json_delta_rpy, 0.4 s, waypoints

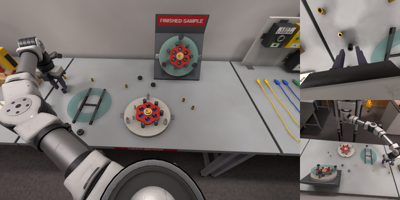R 732 495 46, 0 0 -100, 1 -100 0, 34. Base. Head 3 50. Camera 247 4 550, 64 3 -77, 5 -100 0

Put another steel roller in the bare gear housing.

{"arm": {"position": {"x": 0.3, "y": -0.4, "z": -15.6}, "rotation": {"roll": 0.0, "pitch": 0.1, "yaw": 0.0}}, "base": {"forward": 0.0, "left": 0.2, "turn_left": 0.0}}
